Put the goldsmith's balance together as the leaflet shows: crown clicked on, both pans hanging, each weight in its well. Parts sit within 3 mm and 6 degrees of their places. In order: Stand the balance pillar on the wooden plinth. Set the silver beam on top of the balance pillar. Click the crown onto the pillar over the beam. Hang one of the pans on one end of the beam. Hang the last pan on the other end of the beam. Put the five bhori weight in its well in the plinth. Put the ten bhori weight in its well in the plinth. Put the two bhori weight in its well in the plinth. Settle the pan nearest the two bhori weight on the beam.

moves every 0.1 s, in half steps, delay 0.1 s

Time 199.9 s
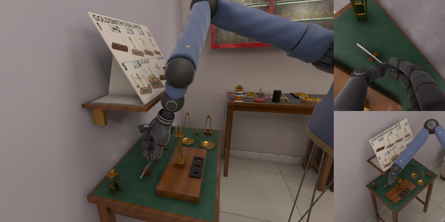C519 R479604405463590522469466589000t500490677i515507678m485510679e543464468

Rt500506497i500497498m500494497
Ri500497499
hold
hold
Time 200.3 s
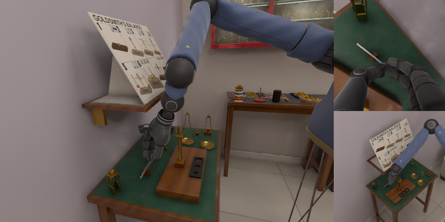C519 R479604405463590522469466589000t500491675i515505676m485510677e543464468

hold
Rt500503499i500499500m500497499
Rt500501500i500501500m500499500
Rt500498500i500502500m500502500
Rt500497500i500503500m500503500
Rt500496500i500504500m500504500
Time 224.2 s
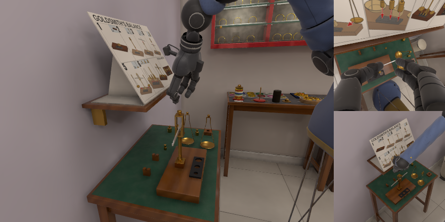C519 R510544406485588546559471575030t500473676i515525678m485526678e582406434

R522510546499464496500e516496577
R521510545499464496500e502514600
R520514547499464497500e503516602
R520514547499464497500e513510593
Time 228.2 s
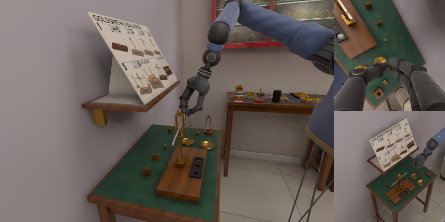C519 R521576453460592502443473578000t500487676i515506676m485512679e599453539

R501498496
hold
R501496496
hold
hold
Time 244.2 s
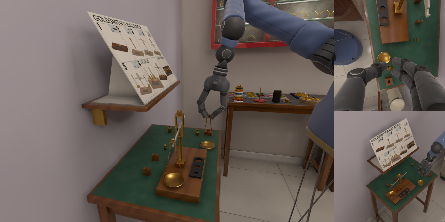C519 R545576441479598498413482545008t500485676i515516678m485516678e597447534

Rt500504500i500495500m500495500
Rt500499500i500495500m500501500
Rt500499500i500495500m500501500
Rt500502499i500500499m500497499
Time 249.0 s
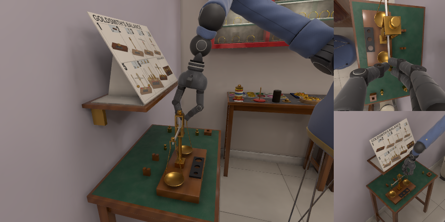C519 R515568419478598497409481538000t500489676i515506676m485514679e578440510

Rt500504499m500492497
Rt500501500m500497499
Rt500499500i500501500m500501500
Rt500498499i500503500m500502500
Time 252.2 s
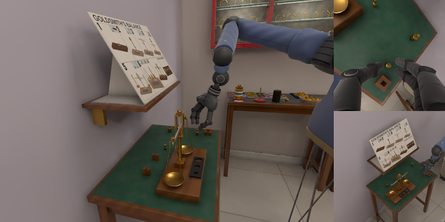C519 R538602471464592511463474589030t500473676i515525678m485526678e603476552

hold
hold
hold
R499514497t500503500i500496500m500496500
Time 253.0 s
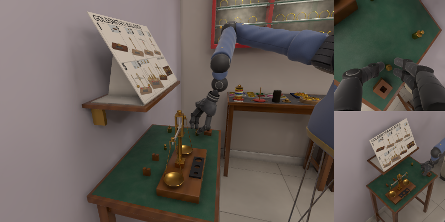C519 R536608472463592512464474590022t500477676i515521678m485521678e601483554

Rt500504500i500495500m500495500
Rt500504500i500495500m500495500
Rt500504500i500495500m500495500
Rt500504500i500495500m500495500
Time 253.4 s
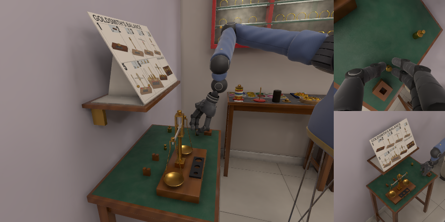C519 R536609472462592512464474590011t500481676i515515678m485516678e601484554

Rt500504500i500495500m500495500
Rt500504500i500495500m500495500
Rt500499500i500498500m500499500
Rt500502499i500499499m500497498
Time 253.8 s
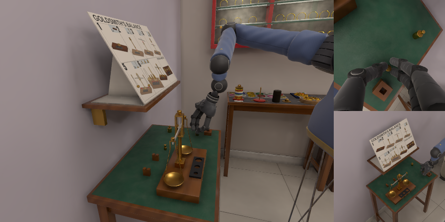C519 R536609472462592512464474590003t500485677i515509678m485512679e601484554

Rt500505498i500498498m500495497
Rt500508497i500496498m500494497
Rt500507497
Rm500493497
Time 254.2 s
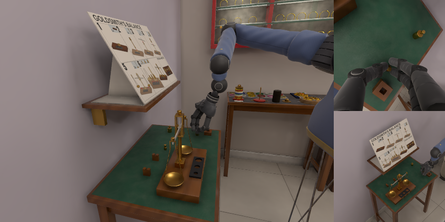C519 R536609472462592512464474590001t500486676i515507676m485512678e601484554

hold
R501494496m500492497
R502478494
R501460490
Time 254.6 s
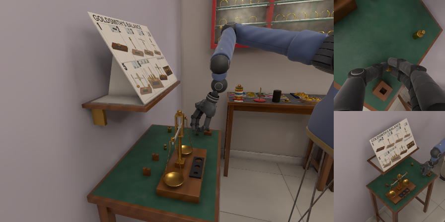C519 R536609472462592512464474590000t500487675i515505676m485512678e601484554

R501448466e486460480
R502446439e457446458
R501454418502500501500e432446439
R503466406e416454423
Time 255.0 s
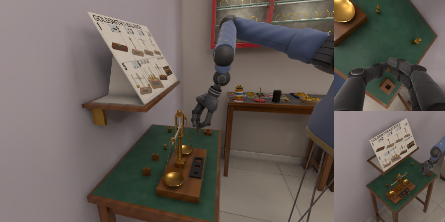C519 R536598463462592511464474590000t500487675i515505676m485512678e597475548

R502474401e412458413
R503480399500502500500e412462406
R501484399e416466399
R499486398499500502500e423472398
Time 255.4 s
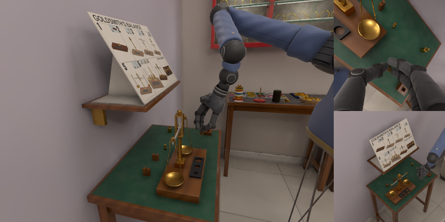C519 R537594442462592513466473590000t500487675i515505676m485512678e577464527

R497488398e429478398
R493490398e436482396
R487494401500500500500
R481494401e448488398
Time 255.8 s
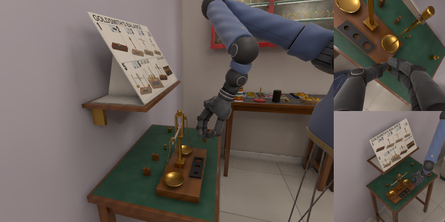C519 R536592420461591513466473590000t500487675i515505676m485512678e561457502

R474500402e462466388
R467506406e469472394
R465516416e466504419
R464522431498498499500e469526443
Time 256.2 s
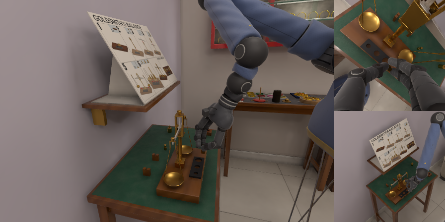C519 R530593400461591513466472590000t500487675i515505676m485512678e551451476

R472526452
R484524471500498500500
R494512487
hold
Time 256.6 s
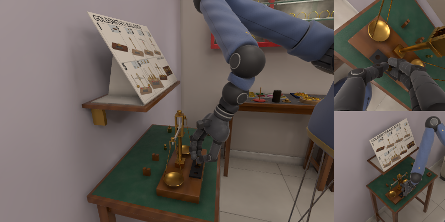C519 R524599391462591513465473590000t500487675i515505676m485512678e546456465

hold
hold
R495500496499500496500
R491502497498500493500
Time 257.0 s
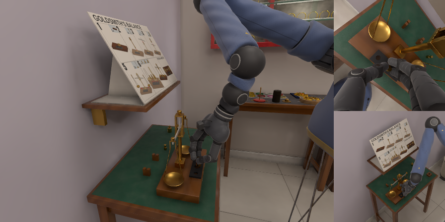C519 R524599391462592512465473590000t500487675i515505676m485512678e545456465

R494504498499500496500
R501504498
R501504496
R501504498
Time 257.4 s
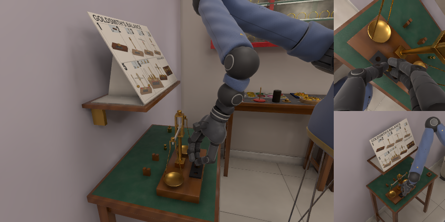C519 R523600390464593512464474590000t500487675i515505676m485512678e545458467

R503506499
R503506499
R501504498
hold
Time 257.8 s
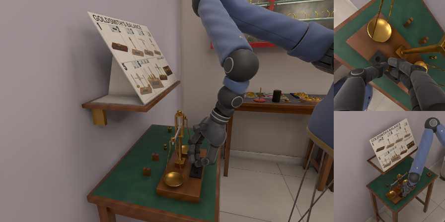C519 R523602391464593512464474590000t500487675i515505676m485512678e544459466

hold
Rt500503499m500493498
Rt500501500m500498499
Rt500499500i500501500m500501500
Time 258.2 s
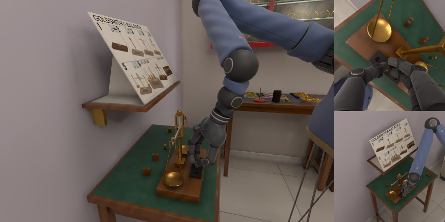C519 R523602391464593512464474590000t500487676i515505676m485512678e544459466

Rt500498500i500503500m500502500
Rt500497500i500504500m500503500
Rt500496500i500505500m500504500
Rt500487500i500517501m500512499
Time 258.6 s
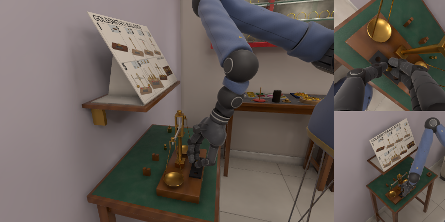C519 R523602391464593512464474590005t500484676i515508676m485515678e544459466

Rt500485501i500520502m500515500
Ri500518502
hold
hold
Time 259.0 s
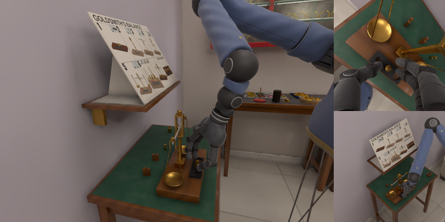C519 R523602391464593512464474590036t500469677i515527678m485529678e544459466

hold
Ri500501500
hold
R503494497
R510478495
R518460496498502499500
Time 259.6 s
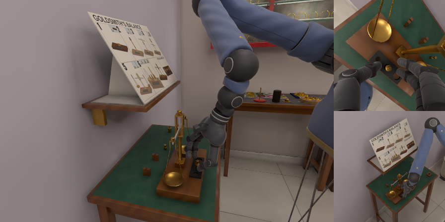C519 R523601390464593512464474590039t500468677i515530678m485530678e544459466

R526446509495512496500
R532444524489522494500
R526458534486530493500e536482574
R521476545484532490500
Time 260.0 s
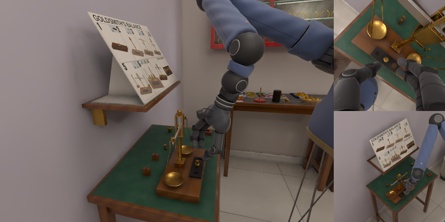C519 R529591394468594510474481595039t500468677i515530678m485530678e550453473

R516486546484534490500
R514492547484534490500
R512496546484532490500
R512498546484532492500
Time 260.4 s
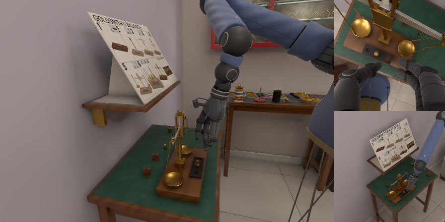C519 R532588404477597505497494600039t500468677i515530678m485530678e557454491

R511498548484532492500e544524587
R511498548484532490500
R509498548484534492500
R508502549484534492500
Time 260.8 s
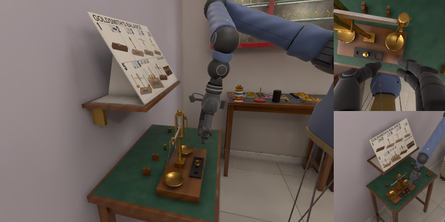C519 R534588415484599498522506597039t500468677i515530678m485530678e566458510

R507502549484532492500
R505500548484532490500
R505500548484534490500e561534574
R503502547484534492500
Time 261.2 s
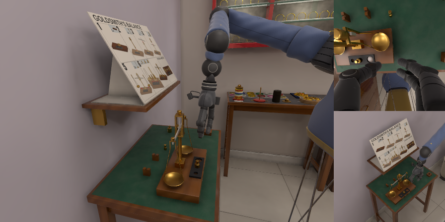C519 R535589426488599489546515587039t500468677i515530678m485530678e577466529

R501504547486532493500
R496504547486532491500
R493504544484532490500
R491504544484534490500
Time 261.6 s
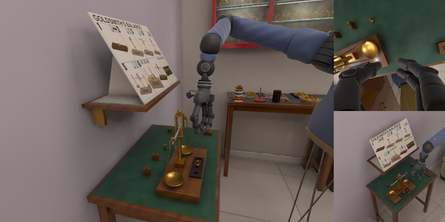C519 R534590437491598480567521571039t500468677i515530678m485530678e590474543

R489504545486534491500e555534544
R487504544486532491500e552532539
R485504544484532490500e553534537
R485506544484534490500
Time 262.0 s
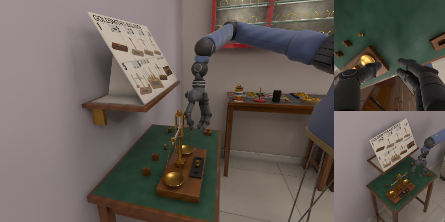C519 R531592447492595471584522550039t500468677i515530678m485530678e601481553

R483506543486534491500
R483504543486534491500
R481504542486532491500
R481504542487532489500
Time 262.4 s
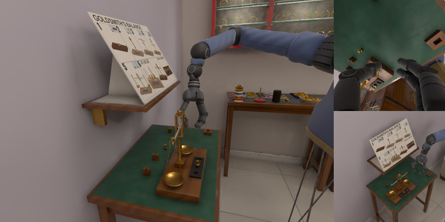C519 R527593456491592462595519524039t500468677i515530678m485530678e611488560

R481504544487534489500
R479504543484534490500
R479504543484532490500e538522517
R476504545487532489500e528518512
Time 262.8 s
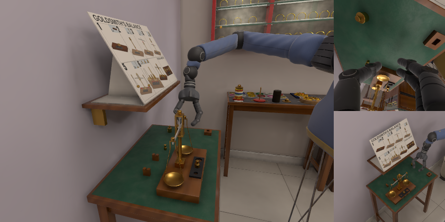C519 R522595466488588455599512498039t500468677i515530678m485530678e620495565

R472502543487534489500
R472502543487534487500
R472502543487532487500
R471502541487532487500
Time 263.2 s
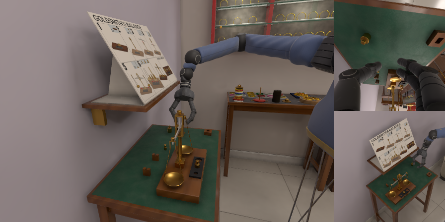C519 R516596476485585449596501473039t500468677i515530678m485530678e625499567

R469504542487534487500
R469504542487534487500
R467506540487532489500
R467512535487532489500e505514504
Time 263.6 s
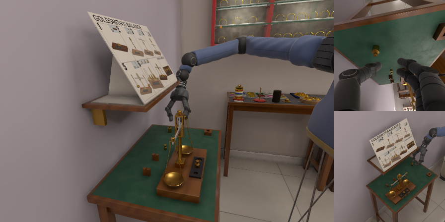C519 R508597485481581445586487451039t500468677i515530678m485530678e627503568

R467518529487532487500
R468520521489528490500
R482514511494516494500
R495502502
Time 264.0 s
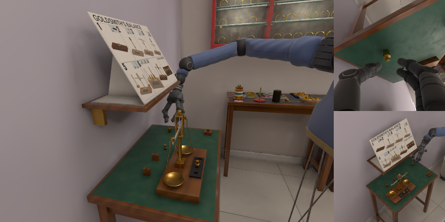C519 R501602491476578442572475436039t500468677i515530678m485530678e627506569

hold
hold
R494512494500506500500
R484524490497510497500
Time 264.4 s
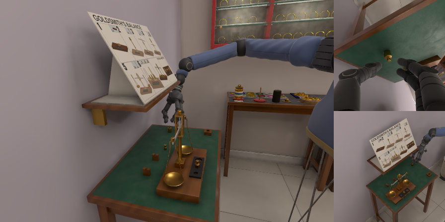C519 R501602491475578443571475435039t500468677i515530678m485530678e626506569

R487518494
hold
hold
hold
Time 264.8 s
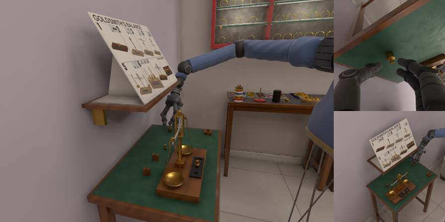C519 R498606491475578442568472432039t500468677i515530678m485530678e624508568

hold
hold
R503512492502500501500t500506500i500495500m500495500
R505524485504502499500
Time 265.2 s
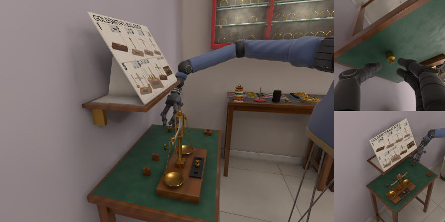C519 R498606491474578443568473432039t500468677i515530678m485530678e624508568

R503524484t500506500m500495500
R498514487t500506500i500495500m500494500
R499506491t500506500i500495500m500495500
Rt500506500i500495500m500494500
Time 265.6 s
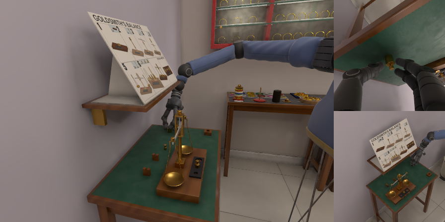C519 R498611488474579444568473431025t500476677i515524678m485524678e623510568

Rt500506500i500495500m500494500
Rt500501500i500501500m500494500
Ri500501500m500494500
Rm500494499
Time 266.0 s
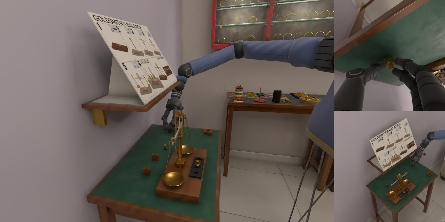C519 R498611488474579444568474431017t500480677i515522678m485517678e622510567

Ri500499500m500494500
Rm500495500
Rm500495500
Rt500502499i500498499m500499499
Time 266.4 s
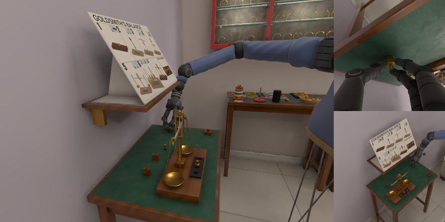C519 R498611488474579444568474431015t500479677i515523679m485511678e622510567

Rt500506498i500495499m500498499
Rt500510496i500492497m500496497
Rt500512495i500491497m500494497
Rt500510496
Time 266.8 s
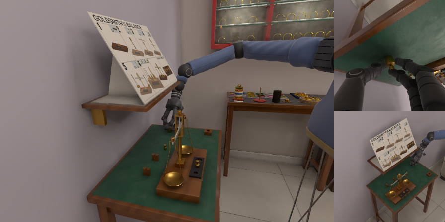C519 R498611488474579444568474431010t500482676i515522678m485507676e622510567

R501494496i500489497
R502478494m500499500
R505458491500502500500
R518444472500506500500i500488496e518480504
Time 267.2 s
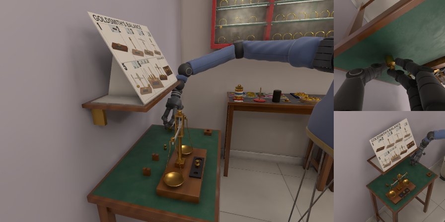C519 R498608487474579444567474431008t500483676i515523678m485504675e623510568

R531440452501512498500e525484507
R542446434499516496500e525492507
R548458421499520496500e523498506
R551468414499520497500e518498504
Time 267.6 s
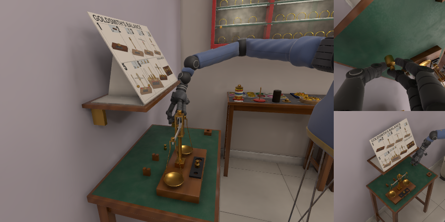C519 R505597477470579447560472425008t500483676i515522678m485504675e628506569

R551474412499520497500
R552478410499522497500
R552482410499522496500
R552482410498522495500
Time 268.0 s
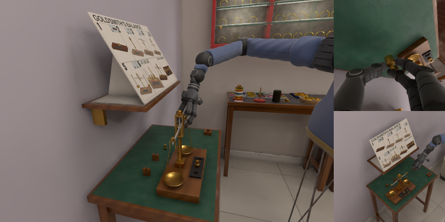C519 R517593458463580453546471416008t500483676i515522678m485504675e629506569

R551486407498522495500e464484488
R549488407499522497500
R543488405499522497500
R537494403499524496500
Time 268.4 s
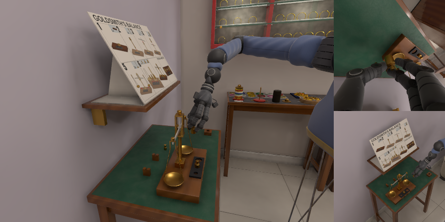C519 R527590439457580459530470409008t500483676i515522678m485504675e620502566

R529498402499524497500
R517504407500522500500e378496435
R506508413502522501500e371522426
R496518420501522503500e374532419
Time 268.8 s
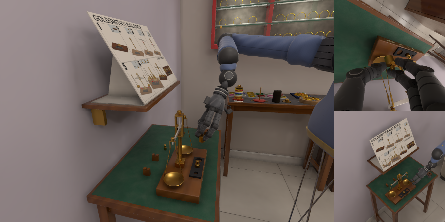C519 R532591419451581467513469406008t500483676i515522678m485504675e596498554

R487532428501522504500
R483538445501518504500
R486536468501510504500t500508498m500499500
R492524487501504504500
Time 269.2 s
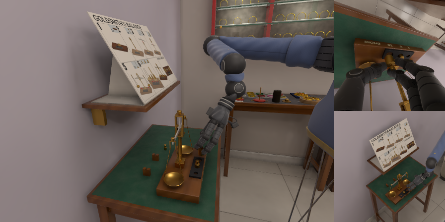C519 R529598406445580474500470405008t500483676i515522678m485504675e570503534

hold
Ri500487495m500498499
hold
R501498496500502500500
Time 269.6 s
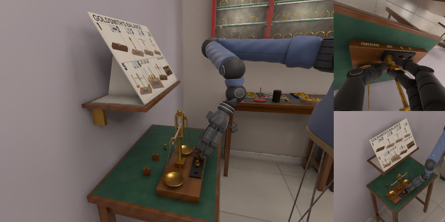C519 R528601405444579475500470405007t500483677i515522678m485504675e567506532

hold
hold
hold
hold
R498498495505500498500
